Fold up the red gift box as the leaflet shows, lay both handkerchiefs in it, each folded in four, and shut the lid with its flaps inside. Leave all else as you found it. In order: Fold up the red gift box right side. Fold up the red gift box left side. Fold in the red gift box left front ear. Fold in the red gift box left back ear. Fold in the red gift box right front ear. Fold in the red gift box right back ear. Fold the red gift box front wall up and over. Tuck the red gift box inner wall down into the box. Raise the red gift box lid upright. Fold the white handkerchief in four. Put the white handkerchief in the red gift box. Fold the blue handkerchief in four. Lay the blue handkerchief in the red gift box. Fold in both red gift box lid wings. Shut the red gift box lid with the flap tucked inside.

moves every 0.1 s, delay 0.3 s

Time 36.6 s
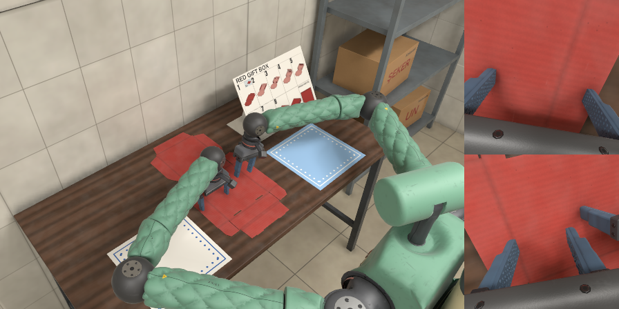C543 R511793539481597483429475435060e640748589 L484805515500600500426500433110e440748397

hold
R511499509499500501500e513503502
R522500519498500502500e530506504
R530500526497500503500e539508504
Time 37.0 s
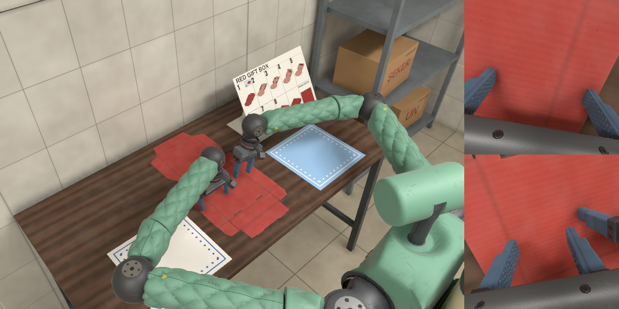C543 R510793539481597483429475435060e639748589 L484805515500600500426500433110e440748397

R528502523497500503500
R522508519
R516515513
R508516506
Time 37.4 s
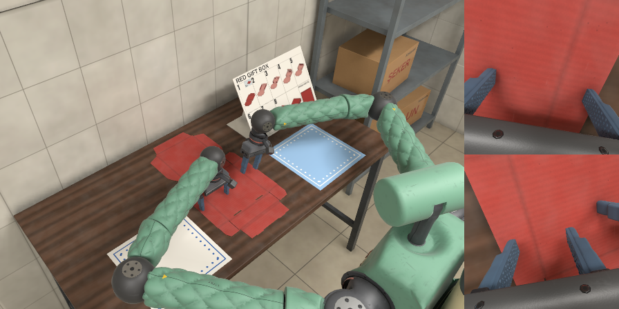C543 R518794546478596480430470436060e650749590 L484805515500600500426500433110e440749397

R503514502
R499510498
R498506497
R497502496
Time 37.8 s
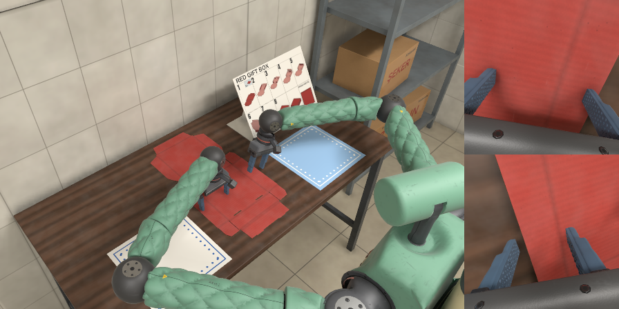C543 R524800551477595479430469436060e659753591 L484805515500600500426500433110e440748397

R496500496
R496498496
R496498496
R497496497499500502500
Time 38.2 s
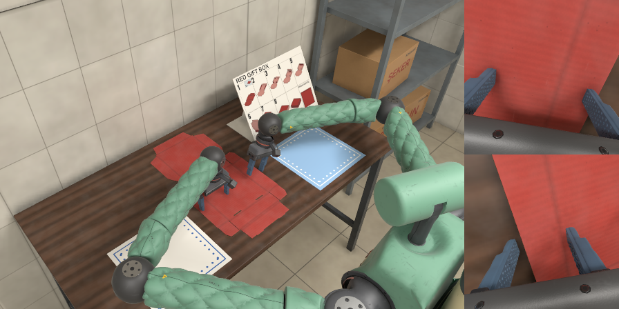C543 R523802551477595479430469436060e659755591 L484805515500600500426500433110e440748397

R498493497498500503500
R498491497
R497490495
R495488494
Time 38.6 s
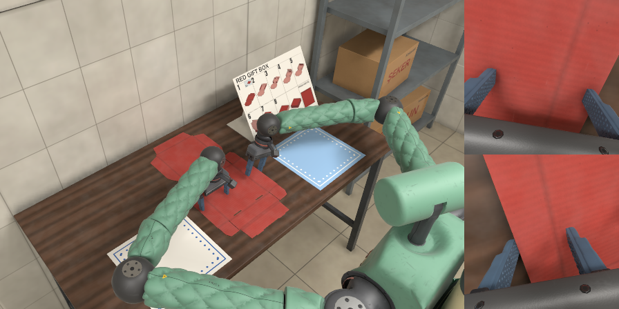C543 R522801550476595478430468436061e657755591 L484805515500600500426500433110e440748397

R494488492
R492489491
R491490490e487497500 Le500507502
R490492489
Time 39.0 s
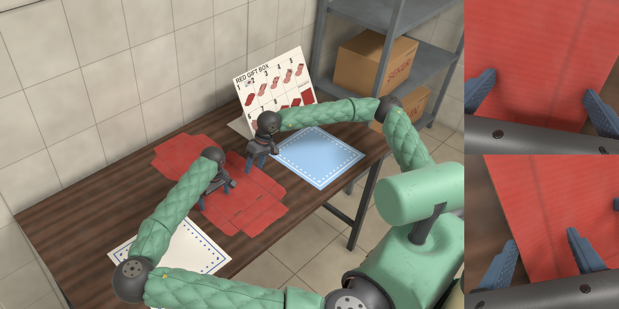C543 R521798549475594478430467436062e657754591 L484805515500600500426500433110e440748397

R489493488
R488495488
R488494488
R488496488499500501500
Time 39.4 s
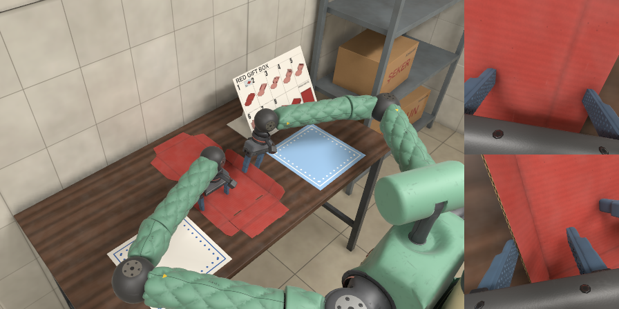C543 R518794546476595478430467436061e653751591 L484805515500600500426500433110e440748397

R488498488
R489500488
R489502488
R491504490
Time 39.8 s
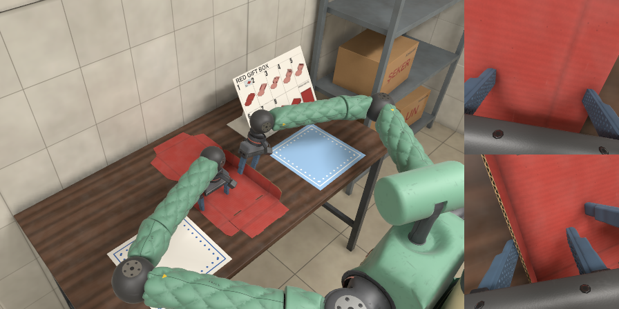C543 R514792542475594478430467436061e648751590 L484805515500600500426500433110e440748397

R493505492
R496504494
hold
hold
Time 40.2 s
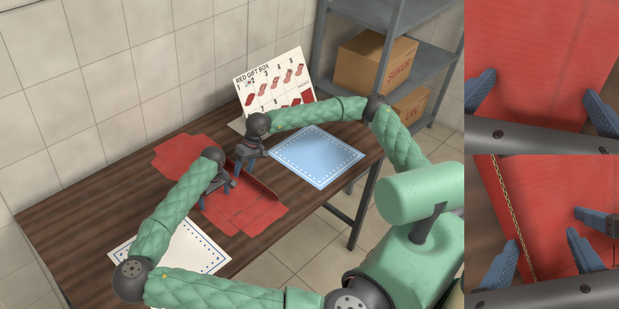C543 R510793539475594478430467436061e643751590 L484805515500600500426500433110e440748397

hold
R503499501500500500500
R506497504501500499500e502498500 Le500509502
R510497507502500498500e503495500
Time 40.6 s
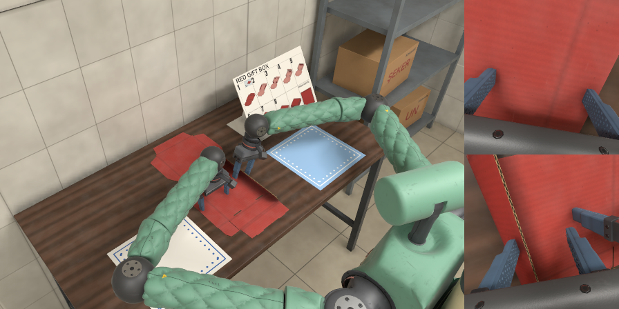C543 R509794538475594478430467436060e642751590 L484805515500600500426500433110e440748397

R511498509502500497500
R513499510503500496500
R513500511504500495500
R512501510505500495500
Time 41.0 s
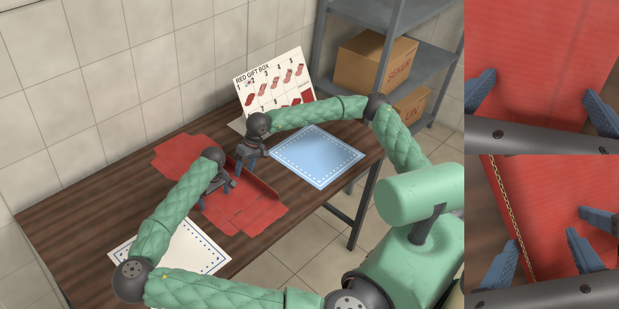C543 R512793540477595480430470436060e644749590 L484805515500600500426500433110e440749397

R510501509505500495500
R507501505
hold
hold
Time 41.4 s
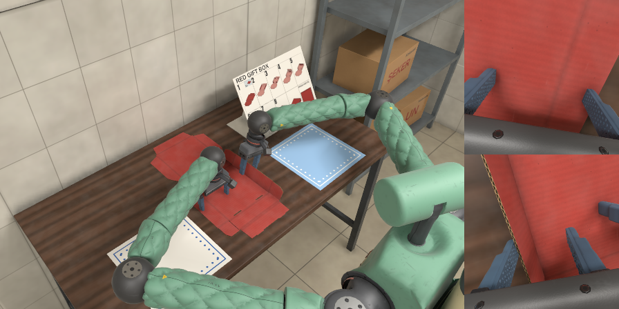C543 R517794545484598485428478434060e646747590 L484805515500600500426500433110e440749397

hold
R503501501
R505502504499500501500
R507503505498500502500
R506503504
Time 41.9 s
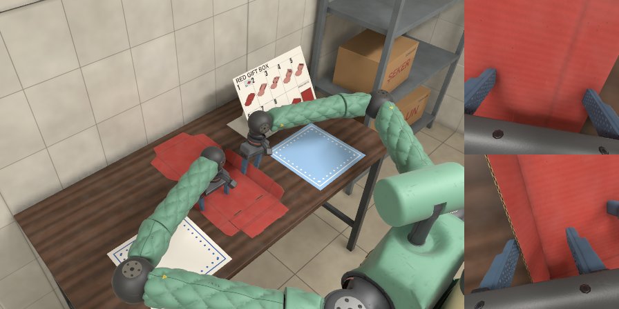C543 R518794546485598487428480434060e646747590 L484805515500600500426500433110e440749397

hold
R501499501
hold
hold
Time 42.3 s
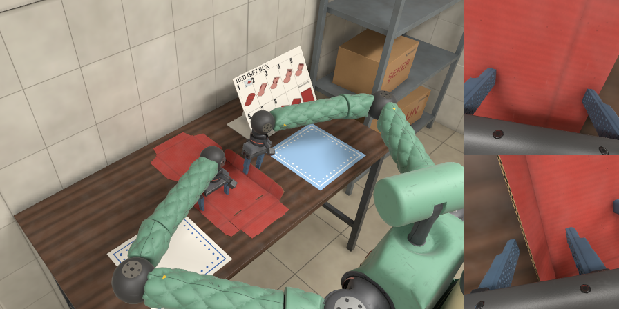C543 R520796548484598485428478434060e650749590 L484805515500600500426500433110e440749397

R497497496498500503490
R495495494496500505480
R494495493495500505500
R494495494495500505485
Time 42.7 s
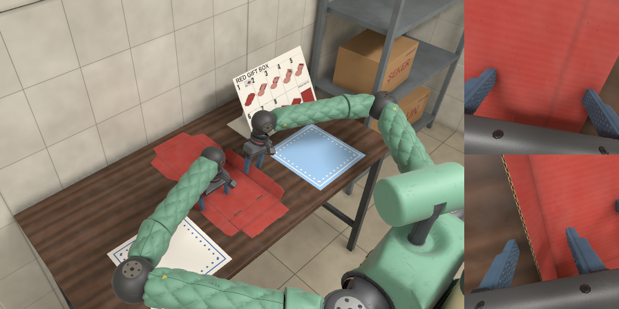C543 R520796548484598485428478434060e650749590 L484805515500600500426500433110e440749397

R493496493496500504500
R492496492498500503500
R490497490e486499499
R489500488
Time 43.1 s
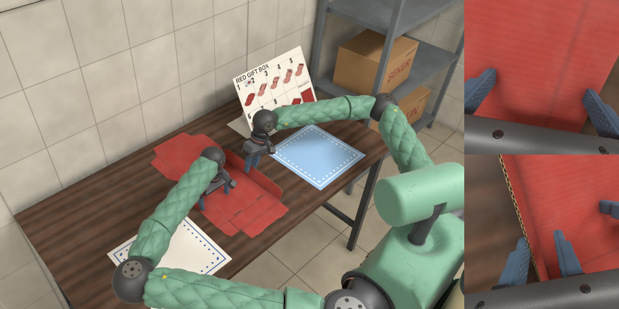C543 R518794546476595478430468436031e652751590 L484805515500600500426500433110e440749397

R489503488
R489505489501500499500
R490508490502500498500
R491509491503500497500
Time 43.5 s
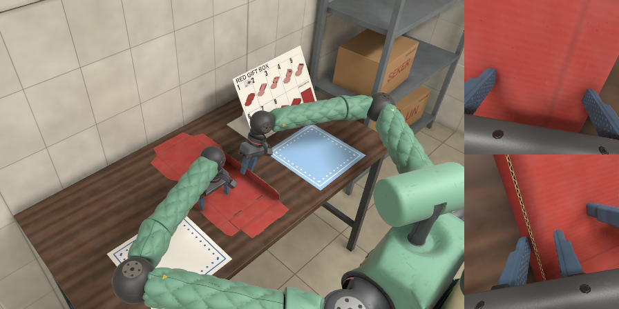C543 R514794542475594478431467436031e648751590 L484805515500600500426500433110e440749397

R493509493503500497500
R495509494503500497500
R497508495501500498500
R497509495
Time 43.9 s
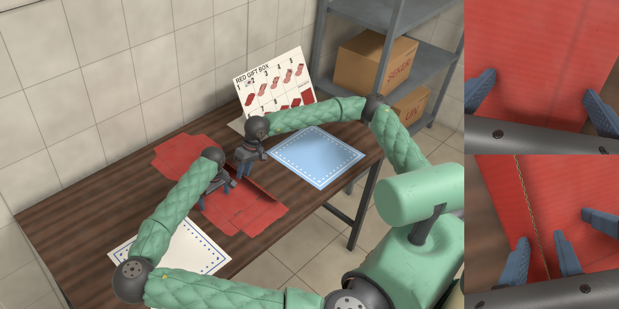C543 R510797539478596481429471435031e642750590 L484805515500600500426500433110e440749397

hold
hold
hold
hold
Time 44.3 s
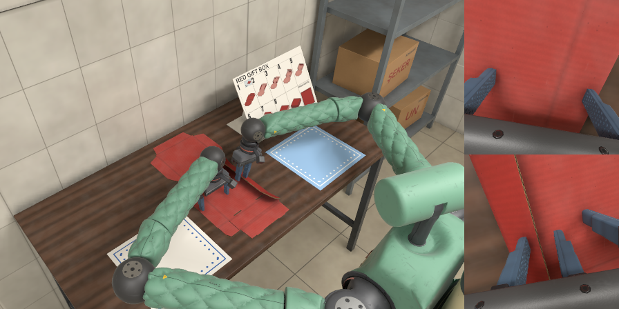C543 R509798538481597483429475435032e638749589 L484805515500600500426500433110e440749397

hold
hold
hold
hold
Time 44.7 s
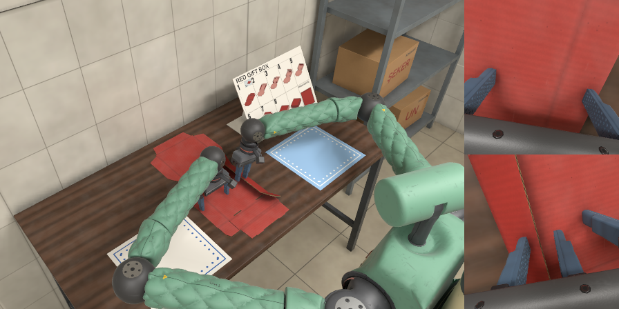C543 R509798538481597483429475435032e638750589 L484805515500600500426500433110e440749397

hold
hold
hold
hold
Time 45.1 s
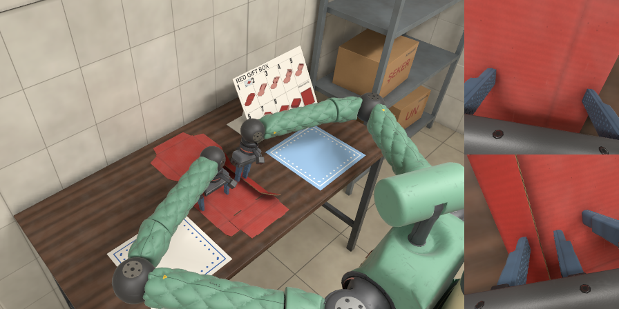C543 R509798538481597483429475435031e638750589 L484805515500600500426500433110e440749397

R500501499499500501500
R503497501498500502500
R506492503497500503500
R508490506497500504500
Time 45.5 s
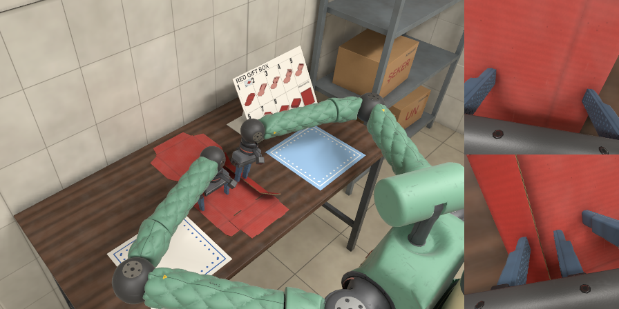C543 R509798538481597483429475435031e638750589 L484805515500600500426500433110e440749397

R511490508
R513492510500500500500
R513495510503500497500
R513498511504500495500e502493500
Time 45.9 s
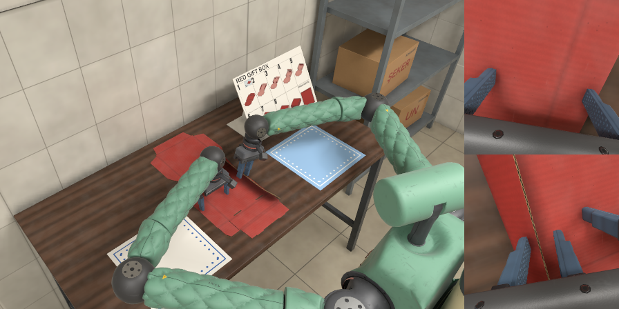C543 R511795540478595480430470436031e642750590 L484805515500600500426500433110e440749397

R513501511505500494500
R512503511505500495500
R508502507503500497500
R504501502
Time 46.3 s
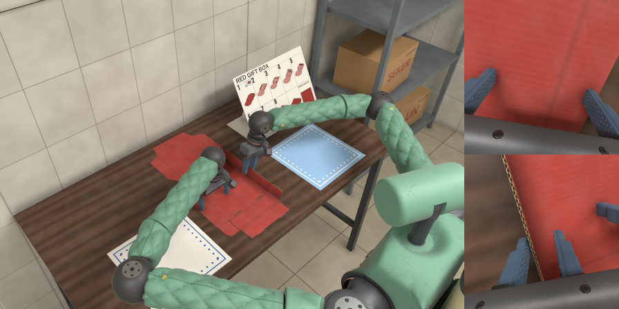C543 R517794545482597484429476434031e647748590 L484805515500600500426500433110e440749397

hold
hold
R499501499503500497526 L501501499
R498503498505500495540 L500497498
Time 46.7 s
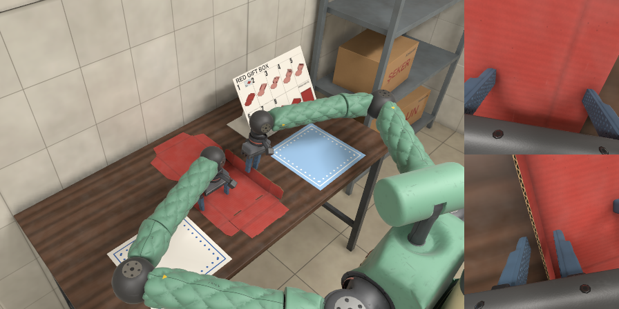C543 R519795547486598487428481434031e648747590 L484805515500600500426500433110e440749397

R498504496506500494540 L499492498
R499503496506500494537 L498489497501499499483
R497503495506500494500 L495491493501499499500
R495505494506500493513 L490495488501500499468
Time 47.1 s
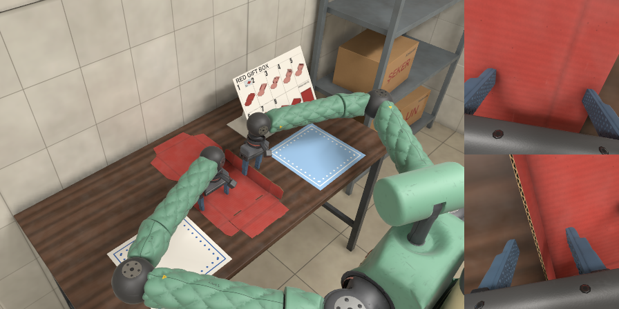C543 R519797547490599491427487433071e645746590 L484804515500600500426501433110e440749396

R494506493506500493500 L486498486502500498500e497504483
R494507494506500494500 L485499486502500498483e497504482
R497509496 L486499486e498502485
R500511498501500499500 L488499488e498504487
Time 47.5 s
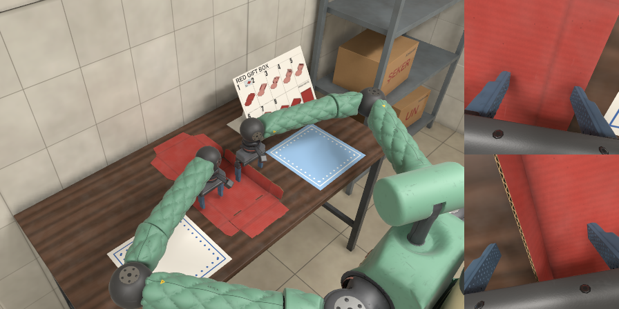C543 R517799545500600500426499432110e637743589 L481802512502600502426503432077e439748392

R502511500 L493502493
R501507500 L499506498500500500500
R501507500 L502508500
R501508500 L502506501
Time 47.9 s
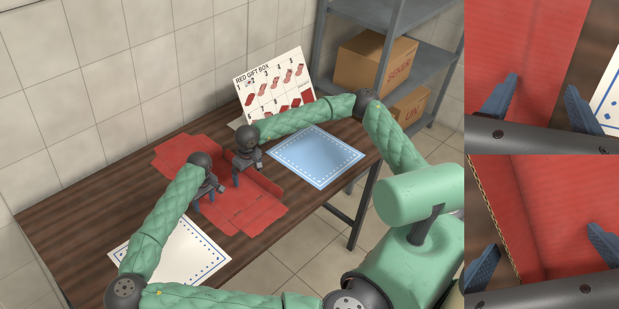C543 R516803544504600504426506433110e632743587 L475802507503600503426505432060e438748384

R501509500
hold
hold
hold
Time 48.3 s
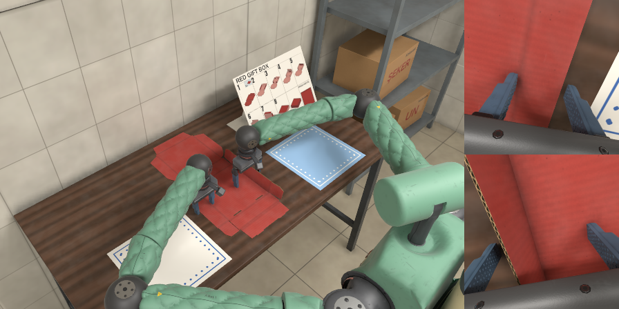C543 R516804544502600503426503432109e632744588 L475805507503600503427505432060e438750384

L502499501
L504500503
L506500504
L506500505
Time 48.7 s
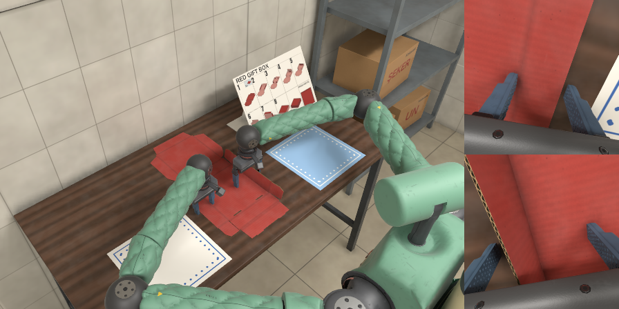C543 R516804544501600502426502432109e633745588 L475805507503600503427505432060e438750384

L506499504501500499500
L506499504
hold
hold
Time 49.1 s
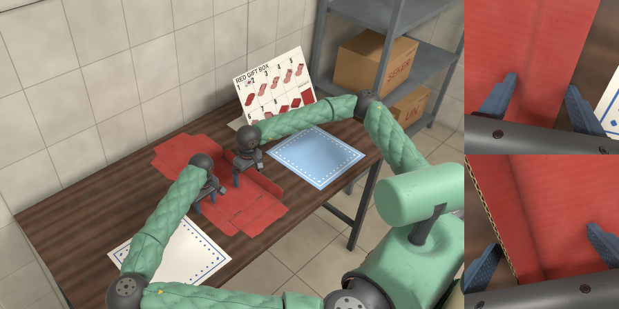C543 R516804544501600502426502432108e633745588 L477805508503600503427504432062e438750386

L505497504502501498507
L506495504
L506494504
L506493504501500499500
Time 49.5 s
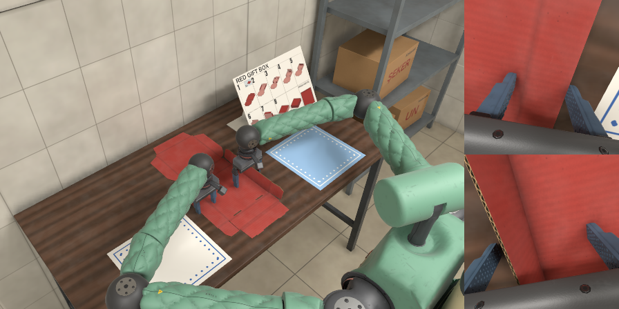C543 R516804544502600502427502432108e633745588 L477805508503600503427504432063e438750386

L506492504
L506491504
L507490504
L507490505
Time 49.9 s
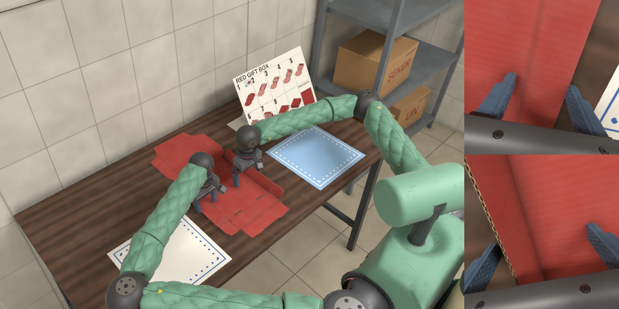C543 R516804544502600502427503432108e633745588 L477803508503600503427504432063e438750386

L508490505503500497500
L508489506
L509489506504500496500
L505489504503500497500
